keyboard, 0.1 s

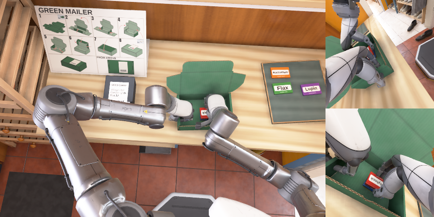R 181 1204 407, 0 100 1, -4 -1 100, 43, tips 13 15 134, 25 72 135, 7 76 135, -11 72 131. L 63 1209 372, -9 100 0, -100 -9 -3, 0, tips 17 -35 122, 20 -55 123, 7 -48 68, -11 -47 61. Base. Camera 1246, 0 94 33, 100 1 0

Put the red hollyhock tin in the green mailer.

R> z12 thumb -1 -3 0 index 0 6 0 middle 0 7 0 ring 0 5 0 L> thumb 0 0 -1
